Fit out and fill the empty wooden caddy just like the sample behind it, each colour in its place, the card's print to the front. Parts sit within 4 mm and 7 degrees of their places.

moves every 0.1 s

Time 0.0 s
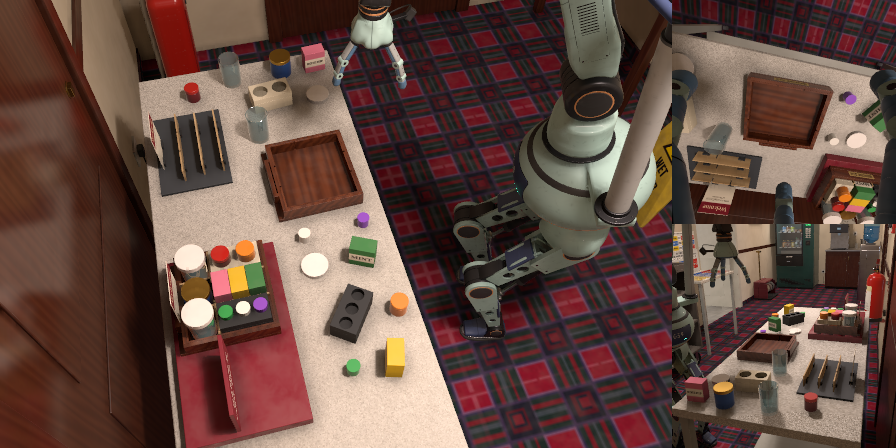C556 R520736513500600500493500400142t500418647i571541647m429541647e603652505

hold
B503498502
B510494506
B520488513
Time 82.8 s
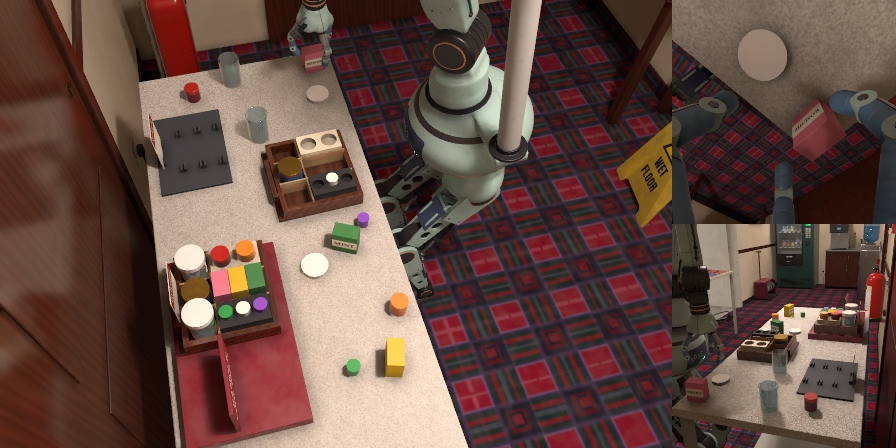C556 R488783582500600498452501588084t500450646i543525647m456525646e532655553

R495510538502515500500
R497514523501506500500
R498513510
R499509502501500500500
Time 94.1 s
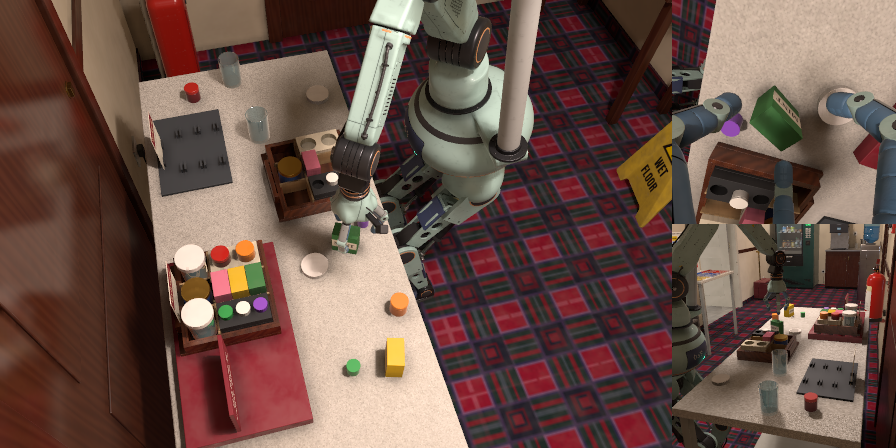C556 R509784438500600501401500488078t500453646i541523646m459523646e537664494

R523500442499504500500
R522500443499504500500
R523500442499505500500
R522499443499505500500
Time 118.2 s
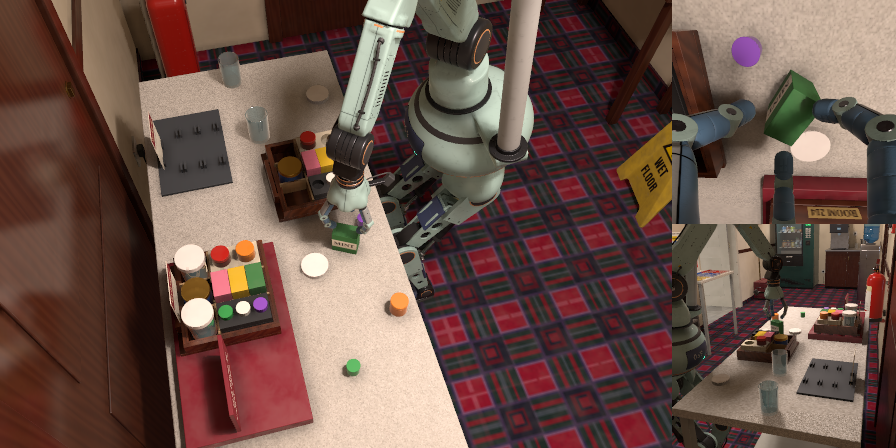C556 R507789449500600500477500403054t500465646i531517647m470517646e535662500

R500501500t500485500i513508500m487508500
Ri512507500
R500502500500501500500
R501504503500502500500m496502500
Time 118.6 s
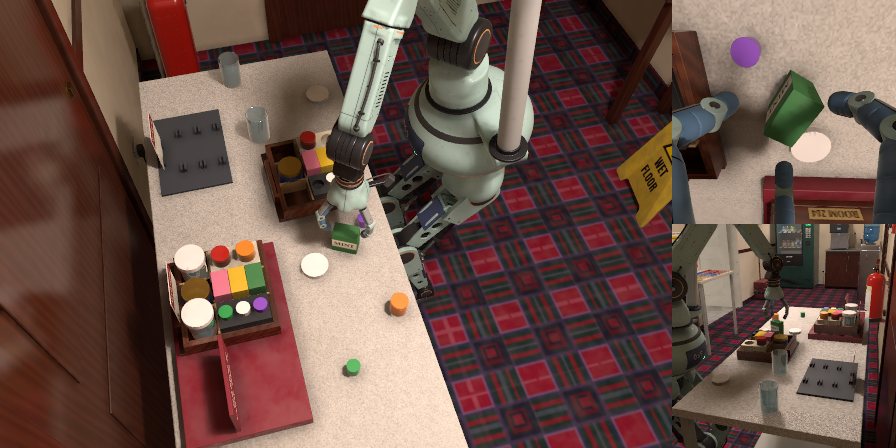C556 R507789449500600500476500403081t500451646i542524647m458524646e535662500

R502507506500503499500
R502511505500503499500
R501513502500502500500
R500511501
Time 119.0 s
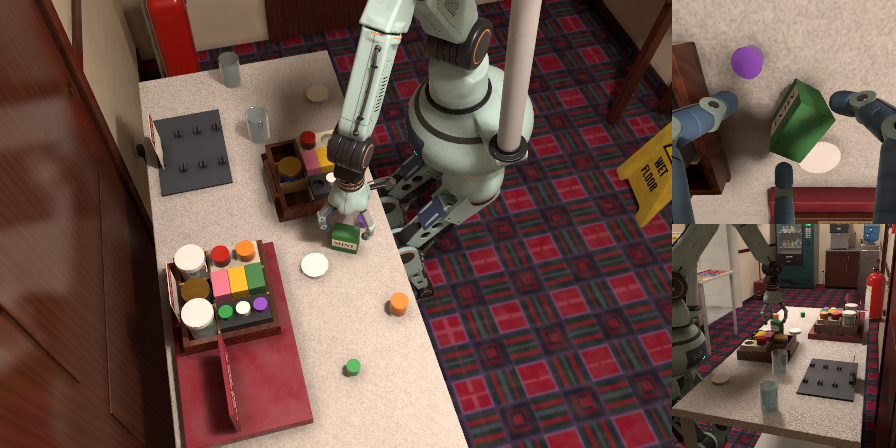C556 R508794451500600500473500404083t500450646i543525647m457525646e533664499

R500507501
hold
R500501500
hold
hold
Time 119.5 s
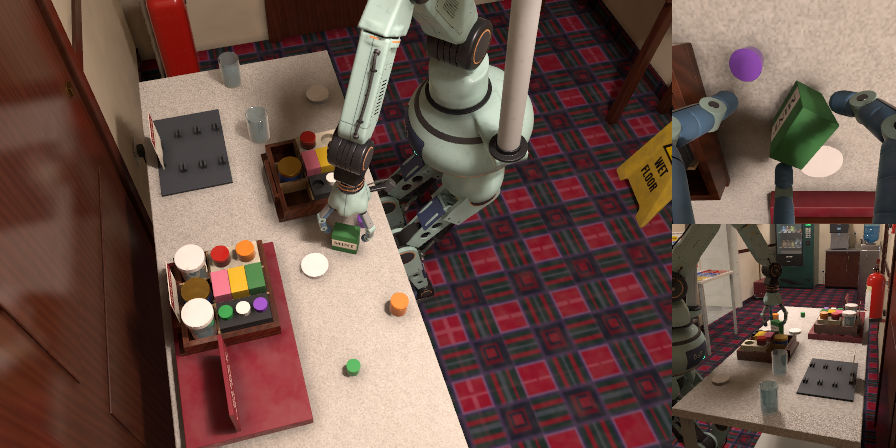C556 R508796451500600500473500404083t500450646i543525647m457525646e533664498

R498500498
R497501497
R498501497
hold
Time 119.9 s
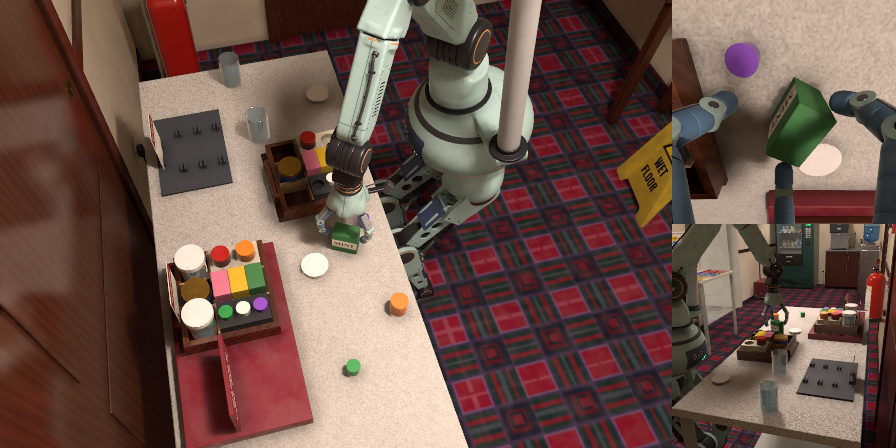C556 R507796450500600500473500404083t500450646i543525647m457525646e532665497

hold
hold
Rt500512500i490494500m510494500
hold
Rt500512500i490494500m510494500
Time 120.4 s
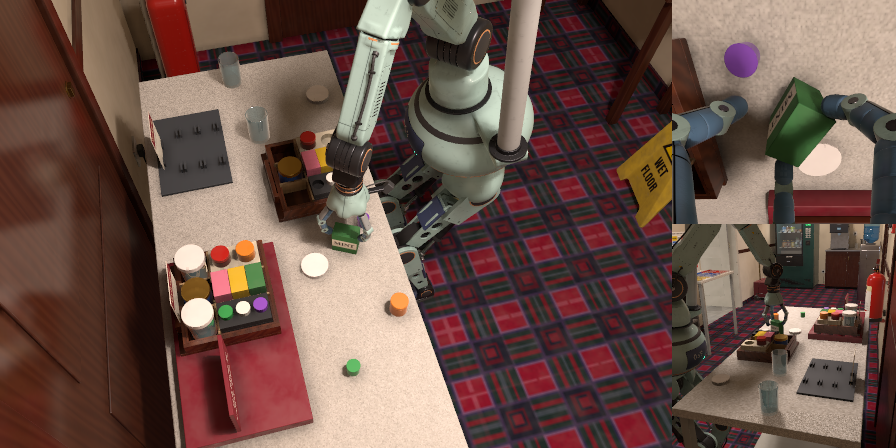C556 R507796450500600500473500404066t500460646i536520647m463520647e532665497

Rt500512500i493496500m507496500
Rt500511500i500501500m499501500
Rt500511501m499502500
Rt500512500
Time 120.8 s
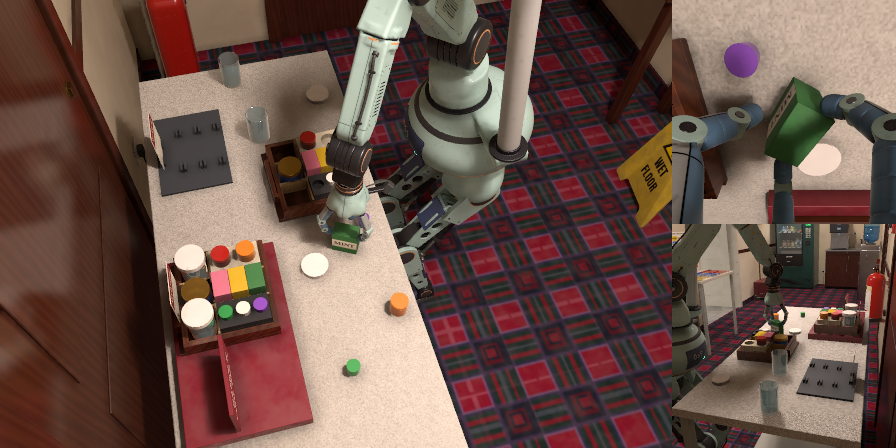C556 R507796450500600500473500404059t500473647i537521647m463521647e532665497

Rt500512500
Rt500513500
Rt500500499i497499499m503499499
Rt500500498i492496498m508496498
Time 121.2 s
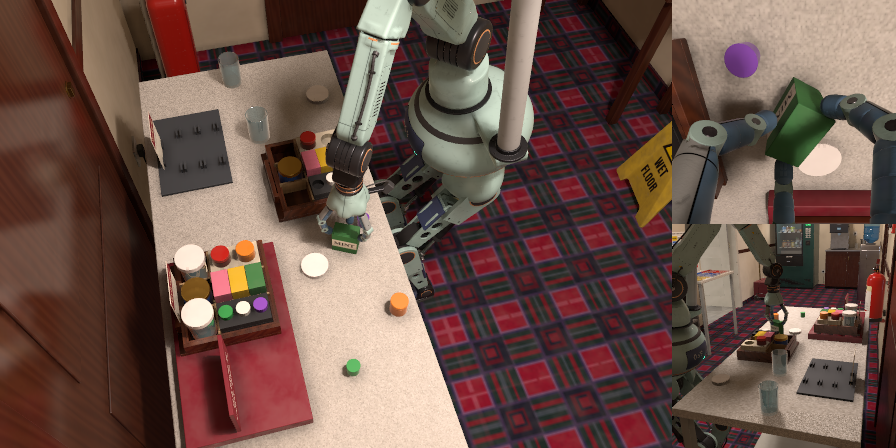C556 R507796450500600500473500404051t500483646i536521647m463521647e532665497

Rt500502496i487493497m513493497
Rt500507496i485492496m515492496
hold
hold
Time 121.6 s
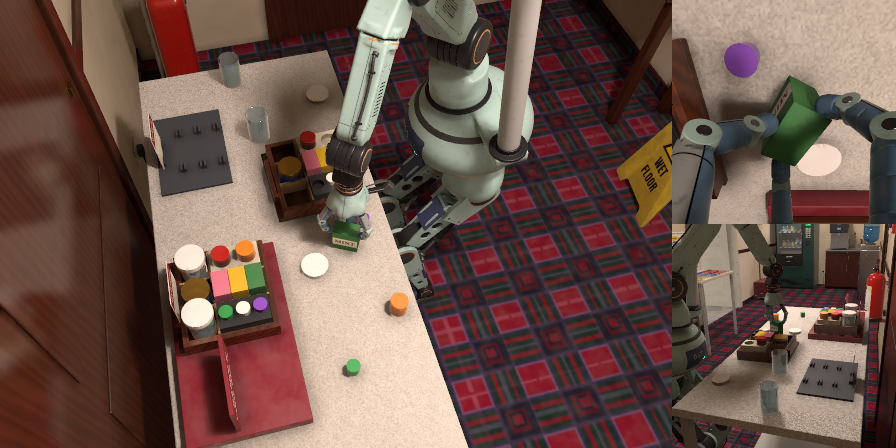C556 R507796450500600500473500404045t500486643i535516646m465517646e532665497

Rm514496497
R500494500
R500483500i486496497
R500477500
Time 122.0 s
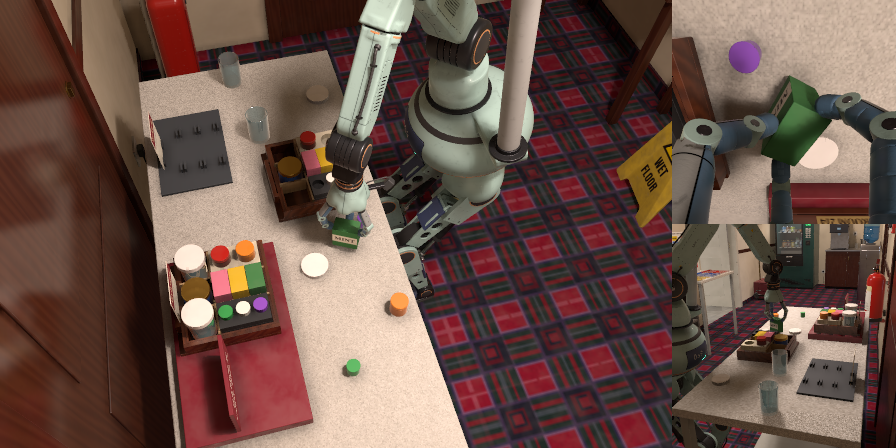C556 R507791450500600500473500404045t500486643i535516646m465517646e533663499

R500478501
R500484500
hold
hold
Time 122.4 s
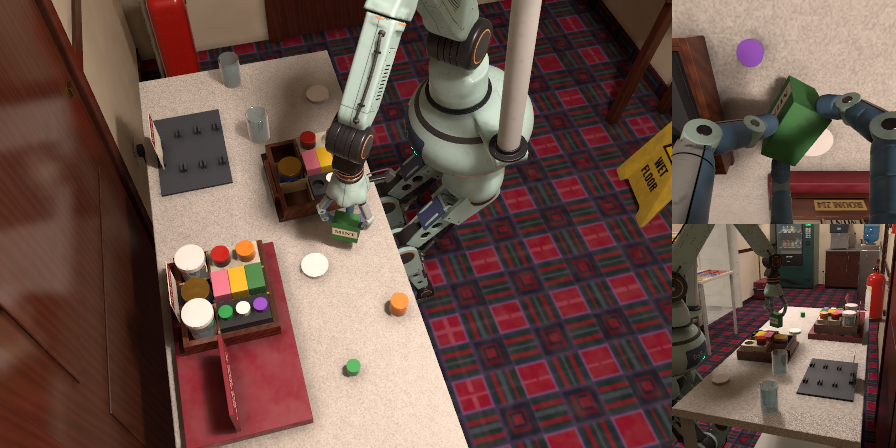C556 R507786450500600500473500404045t500486643i535516646m465517646e536660502

hold
hold
R500490502500501500500i485496497
R500479506500503500500
R499471519499513500500t500502499
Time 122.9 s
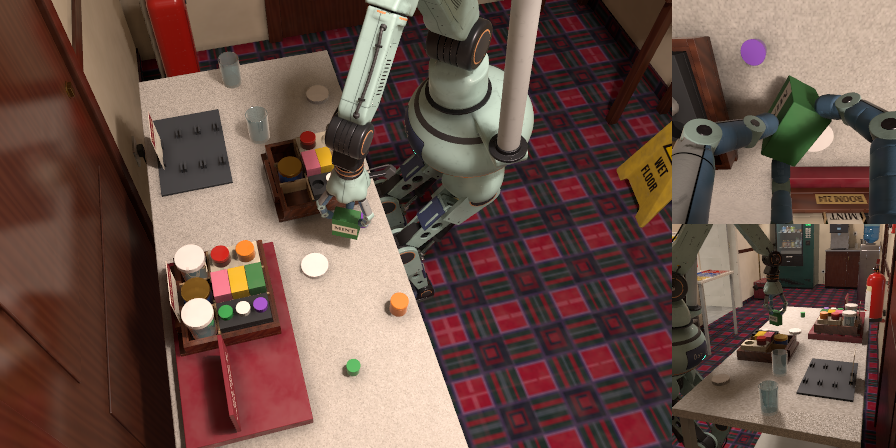C556 R507783451500600500472500404045t500486643i535516646m465517646e537658505

R498468535499524500500
R498476547499530499500
R497486555498533499500
R497493557498534499500m515497497
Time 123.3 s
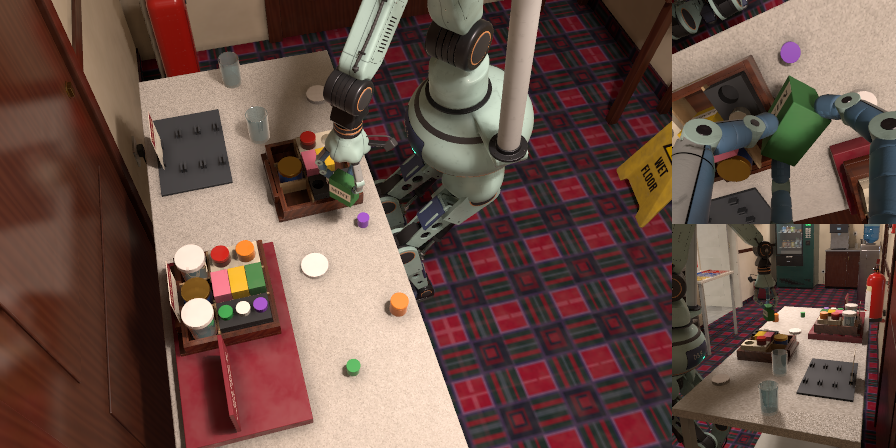C556 R507772470500600497434498425045t500486643i534516646m465517646e545650522

R497496558499534499500
R497497557499533498500
R497498554499531498500
R498503543500523499500
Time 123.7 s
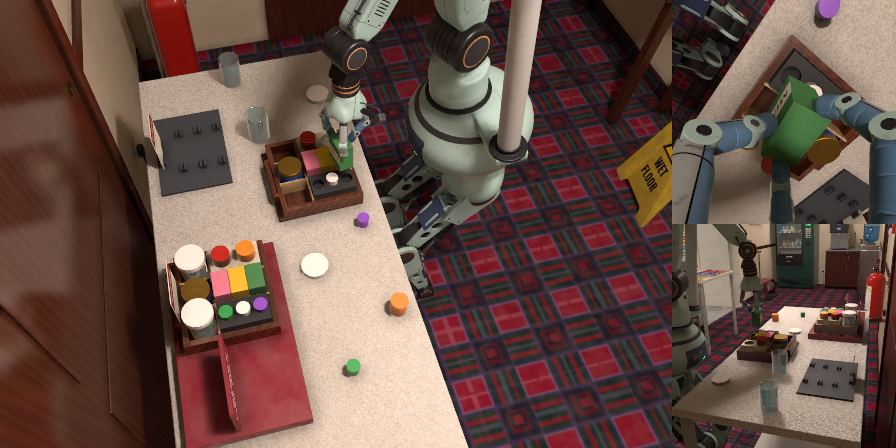C556 R506770495500600493406498465045t500486643i534516646m465517646e555646535

R498508529500513500500
R498510516501505500500
R499509505501501500500
hold
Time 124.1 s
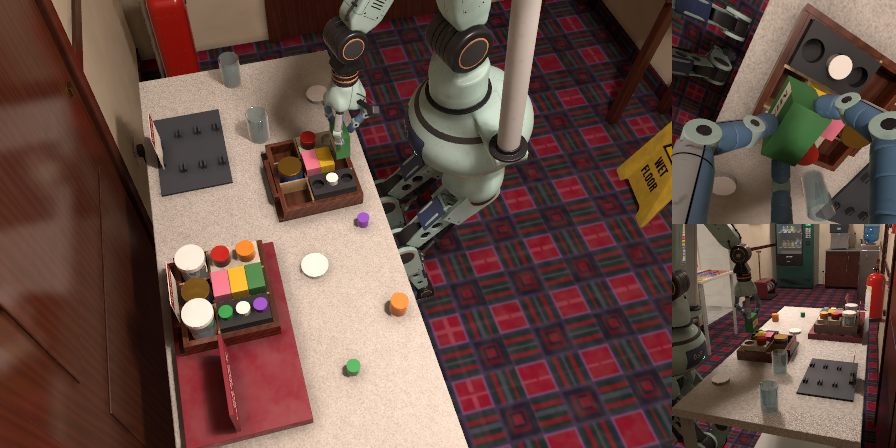C556 R506773503500600493403498477045t500486643i534516646m465517646e556646535

R500502500i485497496
hold
R500500500
R500501500
R501507500
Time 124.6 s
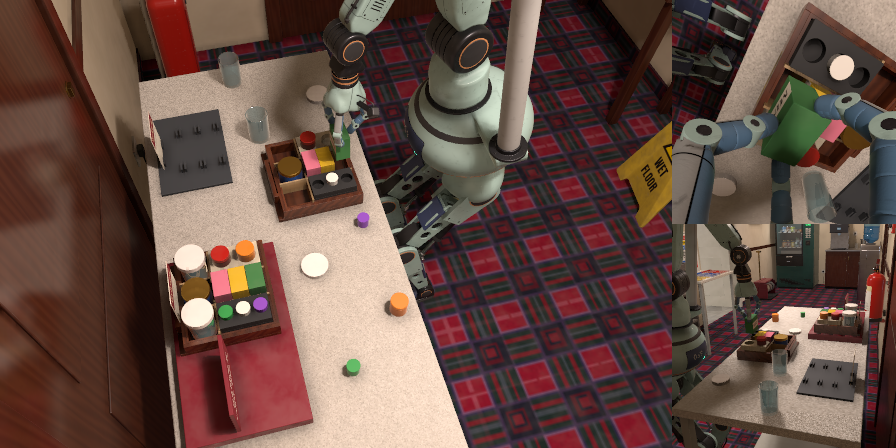C556 R506774503500600493403498477045t500486643i534516646m465517646e555646535

R501514501500500501500
R500517501
R499517500
R498513500
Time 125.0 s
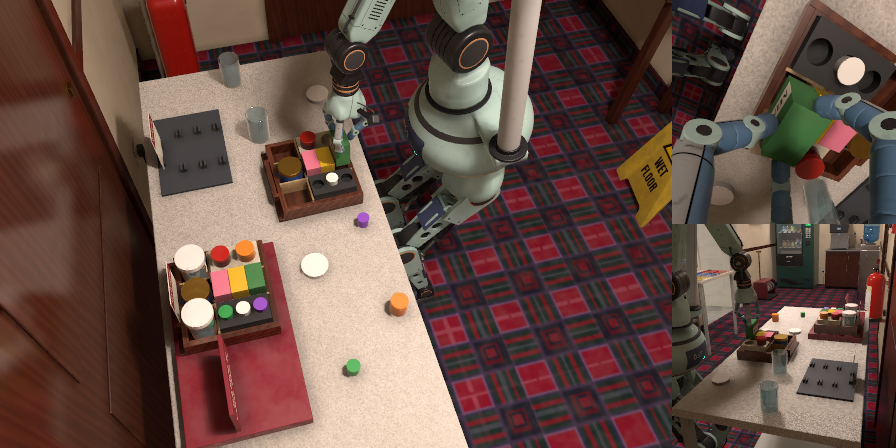C556 R506781503499600494403497477045t500486643i534516646m465517646e550648532

R498509500
R498505501
R499502501
R500502500501500500500
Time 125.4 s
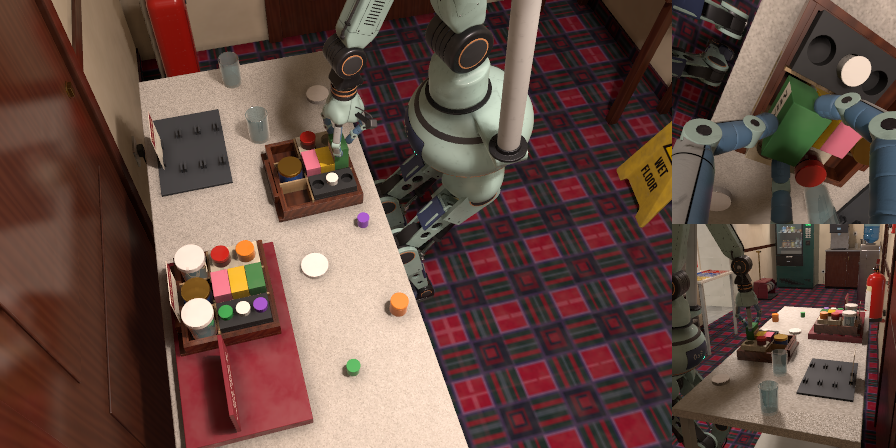C556 R505784503499600493403497477045t500486643i534516646m465517646e547649531

R501505498503500501500
R501508497504500501500
R501511497503500501500
R501513498502500501500
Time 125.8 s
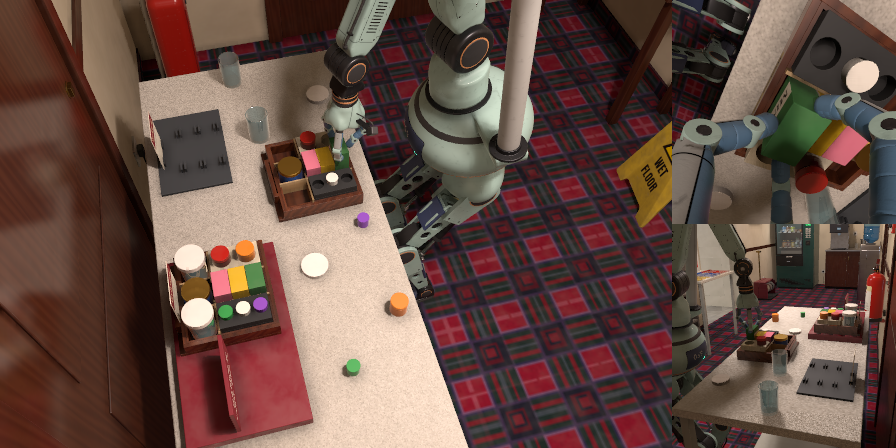C556 R505787502498600498403497477045t500486643i534516646m465517646e543650528

R501513499
R501511500
R501510500
R500507500
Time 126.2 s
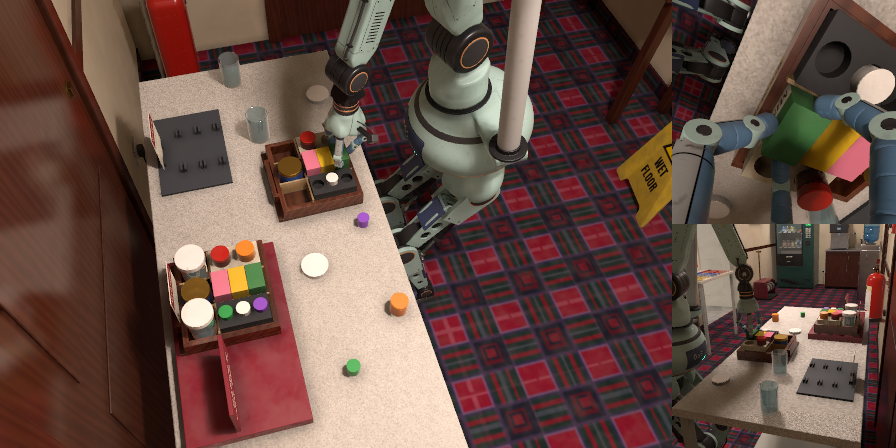C556 R506792502497600499403497477045t500486643i534516646m465517646e539652525

R500505500
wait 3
Ri489497498m511497498
Rt500501500i496499500m504499500
Rt500499500i501501500m499501500
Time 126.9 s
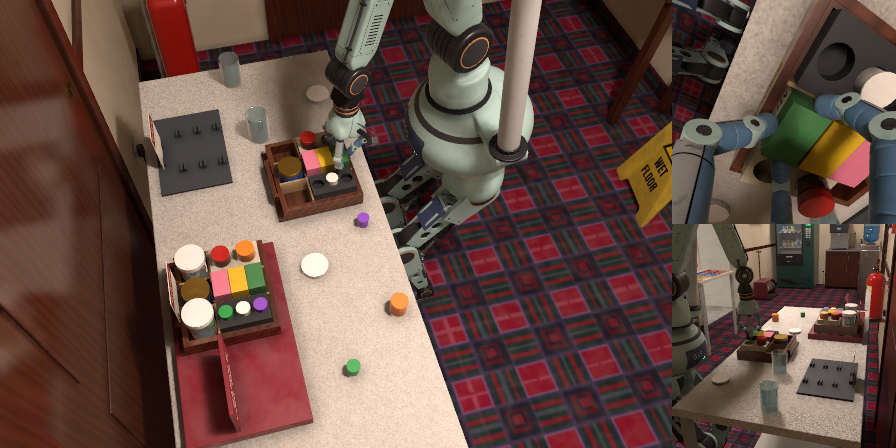C556 R506793502497600499403497477046t500486643i535516646m464517646e538653524

Rt500497500i503502500m497502500
R500501500t500494500i504503500m496503500
Rt500472503i514510500m486510500
Rt500472503i511509500m489509500
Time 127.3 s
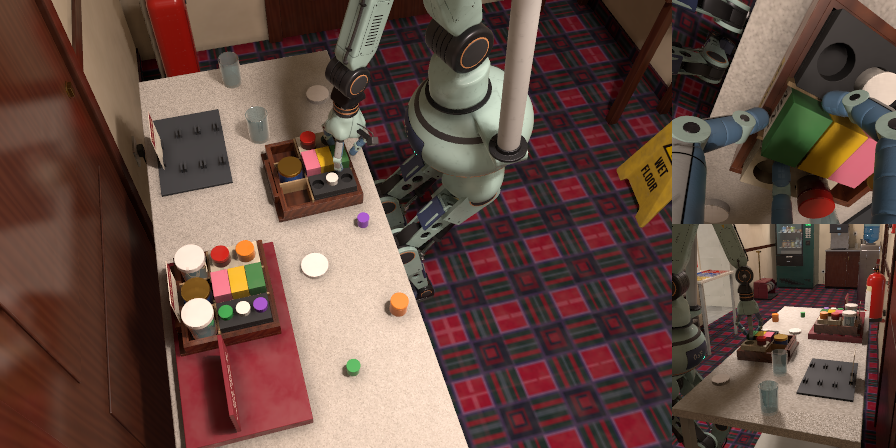C556 R506794502497600499403497477059t500477644i540520647m459520646e537653524

Rt500477502i505506500m495506500
Rt500490500i497500500m503500500
Rt500496500i494498500m507497500
R500499500
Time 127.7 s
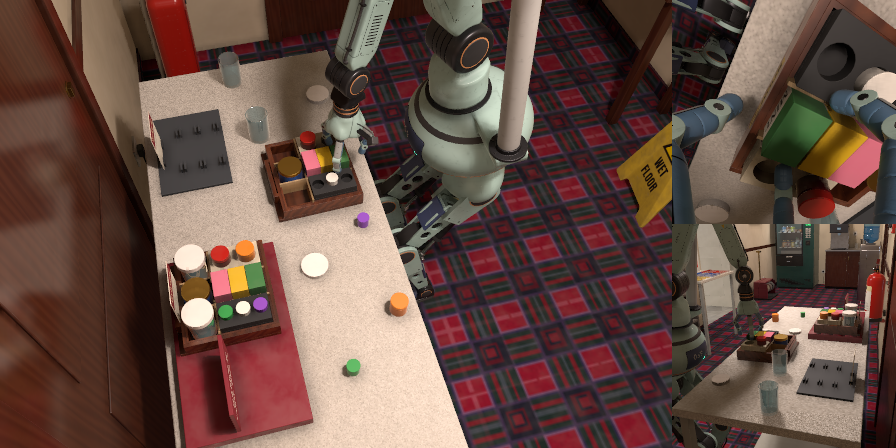C556 R506794502497600499403497477081t500454646i543524647m457525646e537653524

R500493500
R501486498500499500500t500499500
R504481489500493500500
R506480480500486500500
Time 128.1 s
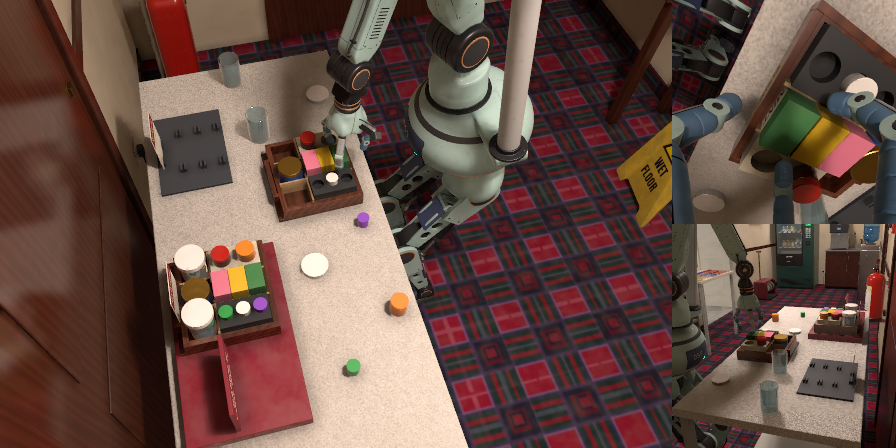C556 R507787499497600499405497469079t500453646i541524647m459523646e542650527

R507488477501477500500
R506497478501470500500
R506502480501466499500
R506502480501466499500
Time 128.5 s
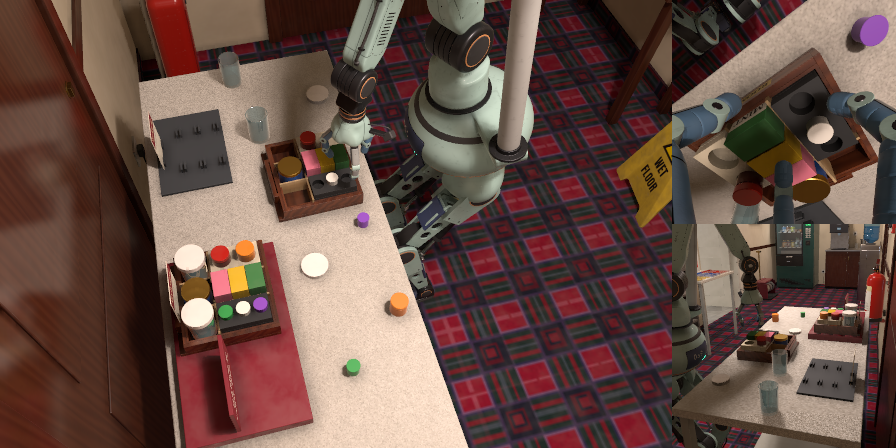C556 R509785491498600499423498436079t500453646i541524647m459523646e544650525

R507502480500465500500
R507502480500465500500
R506501481500466500500
R506501481501466500500
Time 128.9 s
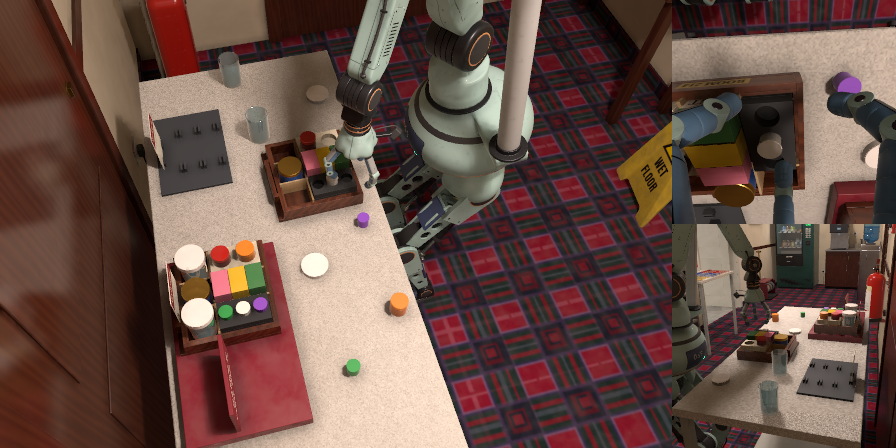C556 R512786481498600499473499404079t500453646i541524647m459523646e542652520

R506502481501467500500
R506502480500466499500
R506501480500466499500
R506501481500466500500
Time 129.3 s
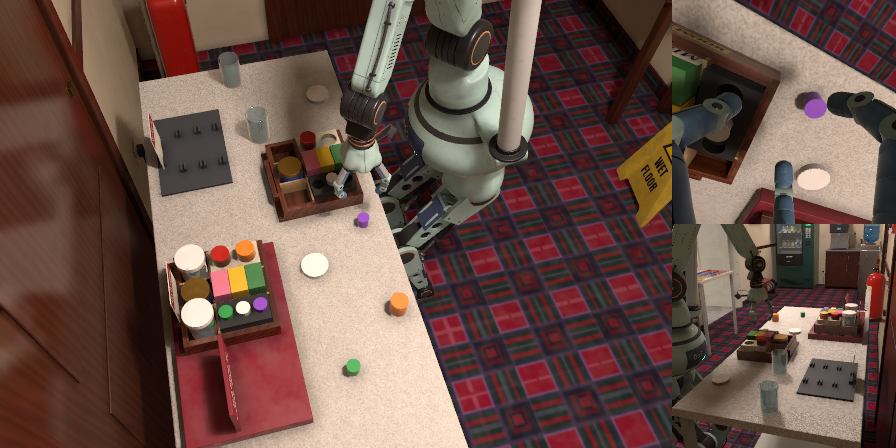C556 R514787472499600500525500403079t500453646i541524647m459523646e541653515

R506502481500466500500
R506503481500466500500
R505506482500466500500
R505511485500468499500
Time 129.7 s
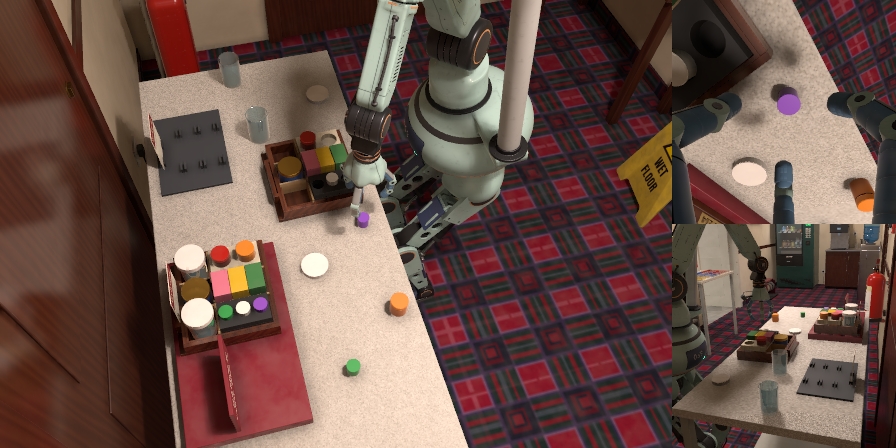C556 R516789464500600500570500428079t500453646i541524647m459523646e540655510

R503518490500475499500
R501523494500484500500
R501520498500492500500
R501513500
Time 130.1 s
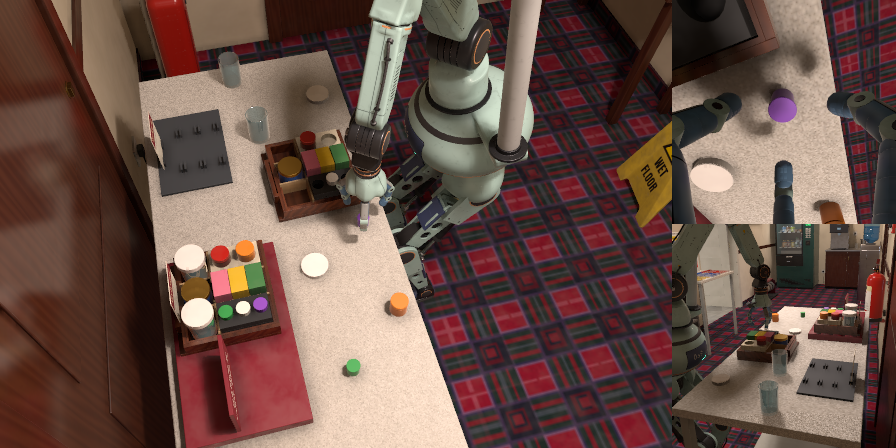C556 R517797462500600501583500444079t500453646i541524647m459523646e536660503

hold
R500501500
hold
hold
R499505501t500506500i495497500m505497500
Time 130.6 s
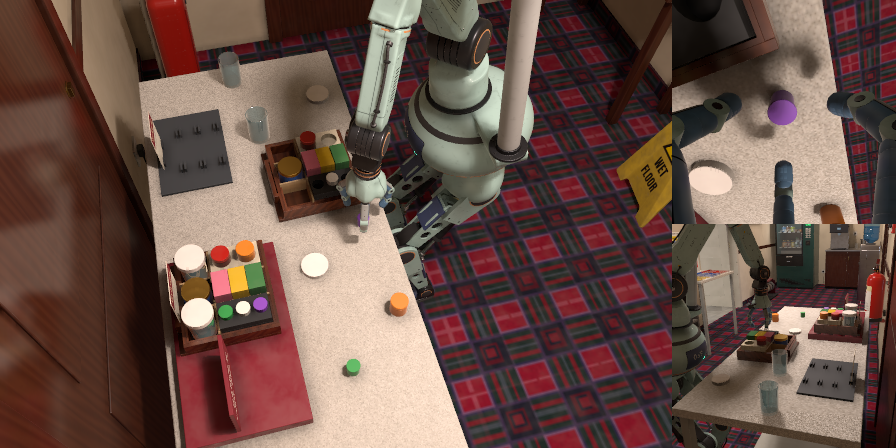C556 R517798462500600500583500444079t500453646i541524647m459523646e536661502

R499511501t500512500i490494500m511494500
R499514501t500512500i490494500
R499514501t500512500i490494500m510494500
R500511500499500501500t500502500i497498500m503499500
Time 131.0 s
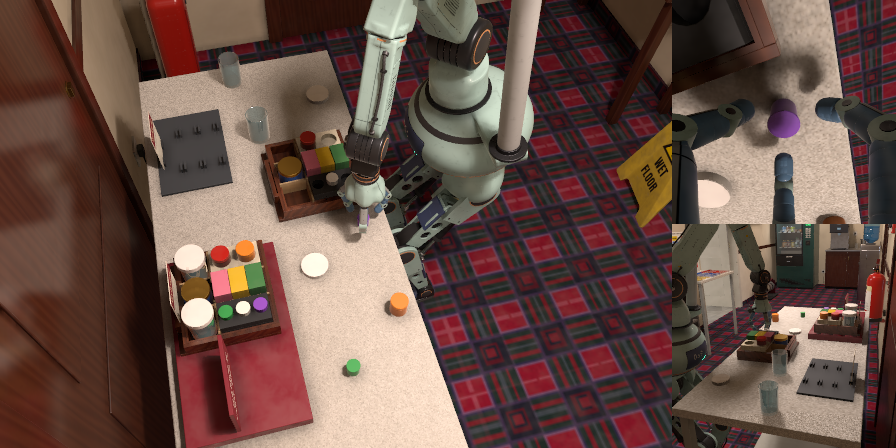C556 R517803462500600500583500444055t500466646i531518647m469518646e533664498

R500507500t500505499i492496498m507496498
Rt500501500i498499500m501500500
Rt500506499i493496498m506496498
R500500500t500501501i499499501m501499501
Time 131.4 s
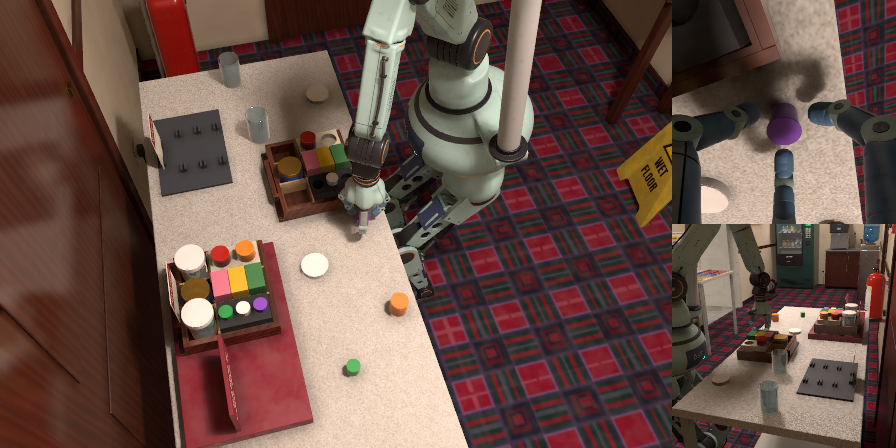C556 R517805462500600499583500444045t500470646i526515646m473516646e532665497

Rt500502499i496498499m503498499
Rt500504501i497498501m502499501
Rt500511501i491495501m509495501
Rt500510501i491495501
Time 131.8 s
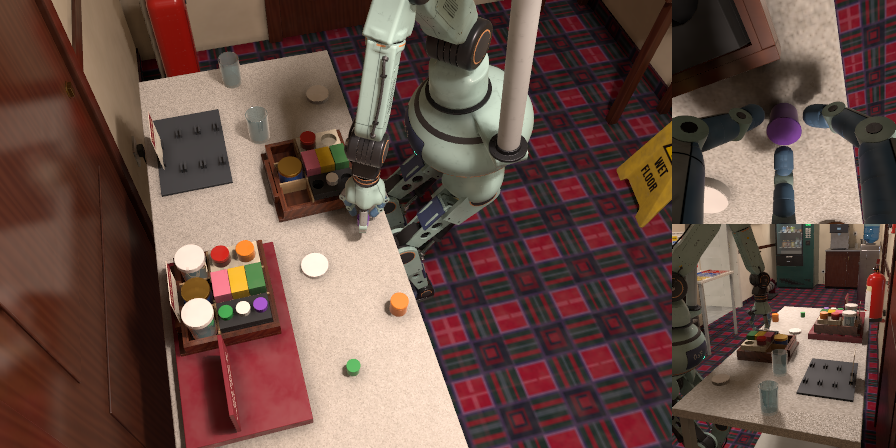C556 R517805462500600499583500444035t500475647i522513646m477513646e532665497

Rt500505500i496498500m509495500
Rt500504500i496498500m505497500
Rt500504498i496497498m504498498
Rt500508497i491495496m507496496
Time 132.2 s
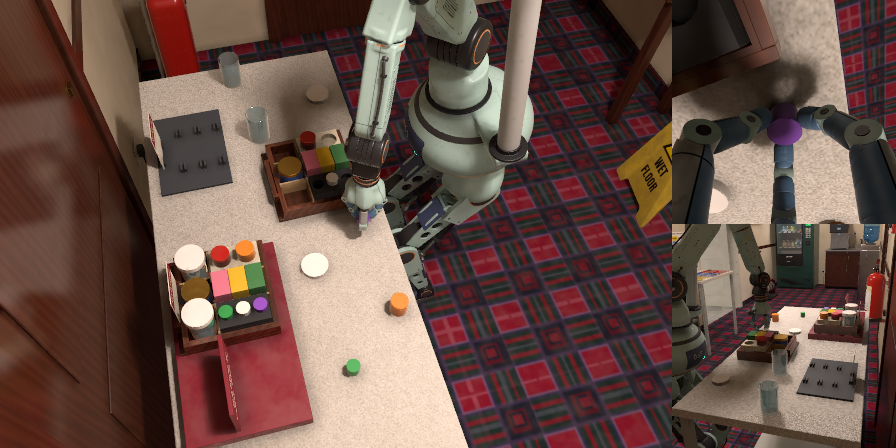C556 R517805462500600499583500444025t500480647i518510647m482510648e532665497

Rt500510495i487493493m511494493
R500498500i488493494
R500489500m510494495
R500479500t500508497
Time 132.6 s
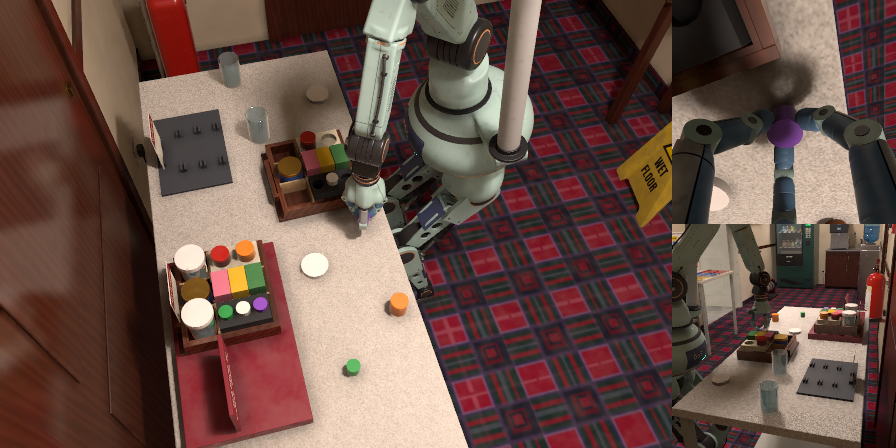C556 R517803462499600499583500444022t500482646i517510646m483510646e533663499

R500477500
R500480500
R500489500
hold
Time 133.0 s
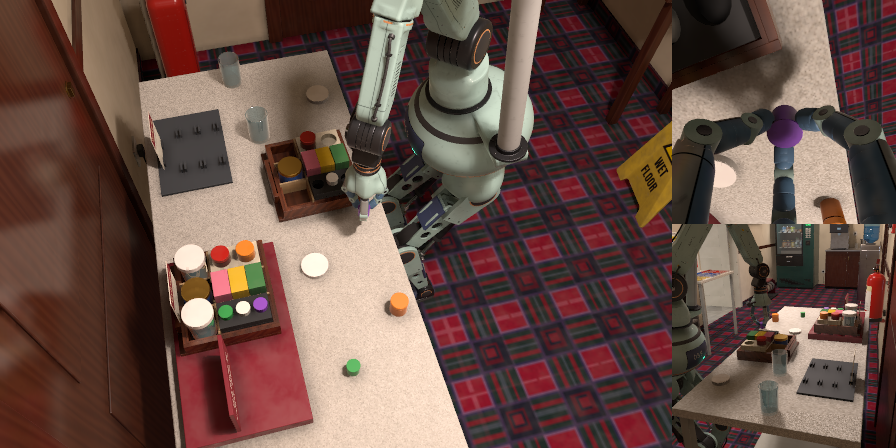C556 R517795462499600499583500444022t500482646i517510646m483510646e537659504

hold
R497492506501500500500
R493484516502500499500
R485480534505500499500
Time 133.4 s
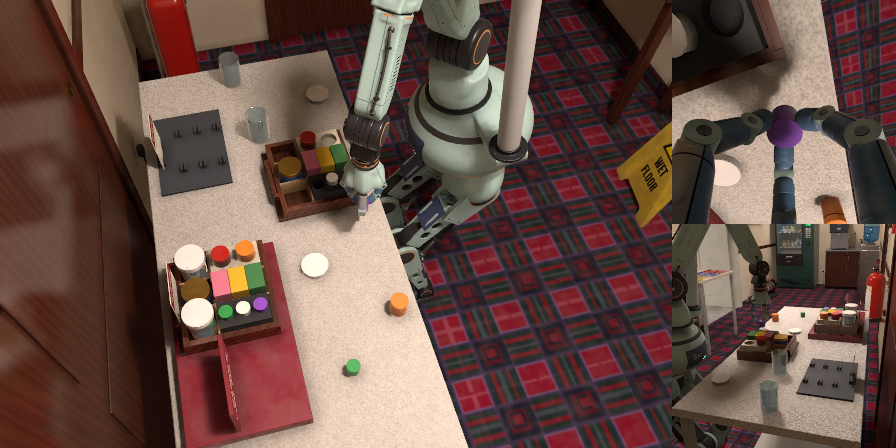C556 R515792466500600501583500444022t500482646i517510646m483510646e538657508

R479482546509500499500
R480488544509501499500
R484496534507500500500
R491503519504500500500
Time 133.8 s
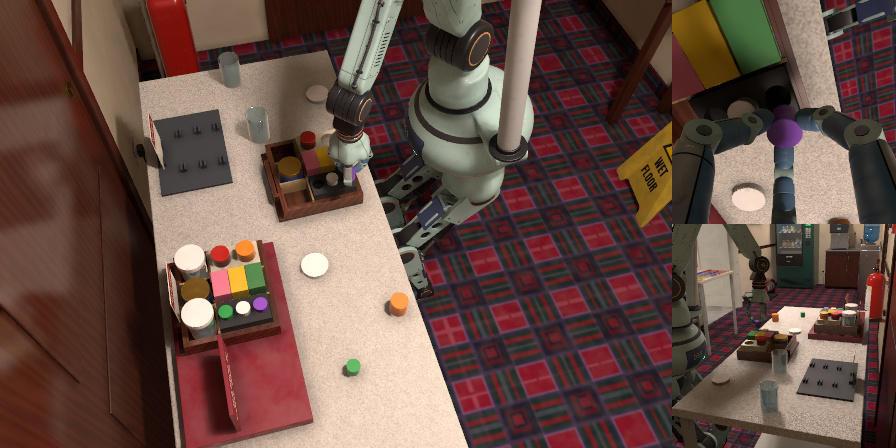C556 R508786482502599510583504444022t500482646i517510646m483510646e539654516

R497508507
hold
R500502499
hold
